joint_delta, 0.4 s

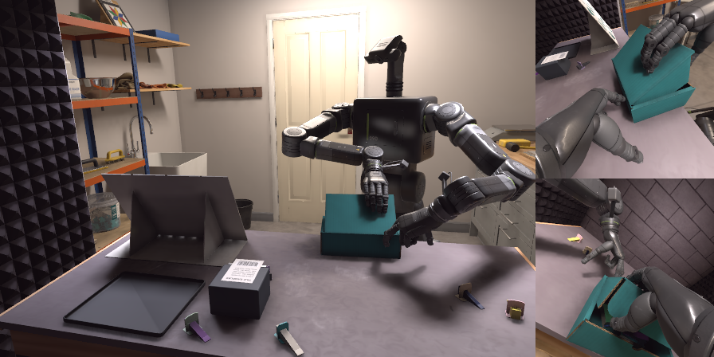R joints 78 6 -104 115 9 -76 93, 382 155 1014, 36 23 -91, 77 48 42, 71, tips 15 8 125, 21 94 126, 4 94 125, -13 91 121, -28 93 108. L joints 44 48 -37 76 100 -84 -36, 453 275 965, -37 -23 -90, -55 83 2, 96, tips 15 12 123, 24 -106 124, 6 -106 126, -10 -40 66, -21 -40 59. Torso joints 389. Base. Camera 1439 664 1414, -70 -67 -24, -68 73 -4

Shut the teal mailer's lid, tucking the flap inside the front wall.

R523487533457675524431475t500512499i500489500m500491500r500493500l501492502 L501500500499500499500500t501500500i500500500m500500500r500500500l500500500 B500500500
